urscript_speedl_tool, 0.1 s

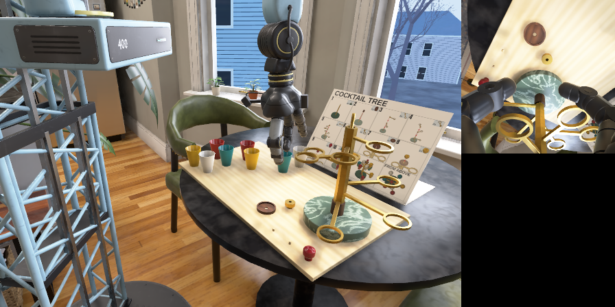R 137 317 716, 9 100 -3, 40 -1 92, 56, tips 0 -42 169, 30 123 158, 0 38 169, -30 124 157. Base. Camera 513, 0 41 91, 100 1 0

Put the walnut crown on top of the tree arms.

speedl(in_tool([0.065, -0.012, 0.158, -0.10, 0.19, -0.91]), a=5)
rq_move(153)
set_thumb([0.000, 0.000, 0.000])
set_index([0.000, 0.000, 0.000])
set_middle([0.000, 0.000, 0.000])
set_ring([0.000, 0.000, 0.000])
set_base([0.000, 0.000, 0.00])
